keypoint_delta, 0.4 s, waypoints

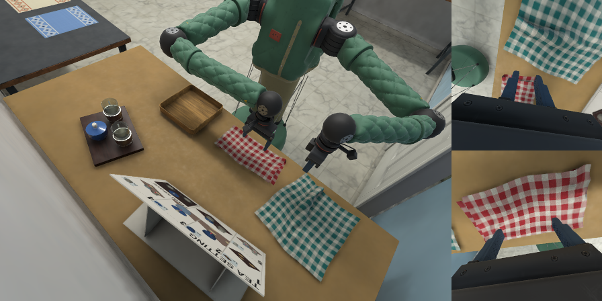R 213 734 577, 0 100 1, -79 0 61, 94. L 384 669 431, 0 100 0, -63 0 -78, 30. Base. Camera 1618, 10 81 57, 99 -12 0

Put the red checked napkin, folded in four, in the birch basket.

R493569493506499496493500501 L500500500 B500500500
